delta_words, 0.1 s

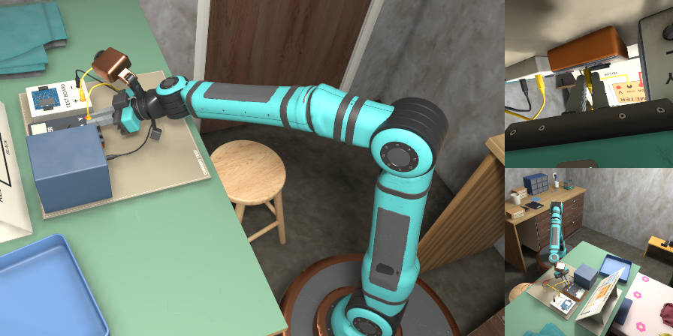R -270 913 856, -90 42 -4, 5 1 -100, 10. Camera 986, 11 77 63, 99 -14 0

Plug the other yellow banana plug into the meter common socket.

R down 13 near 1 tipright 1 close 10
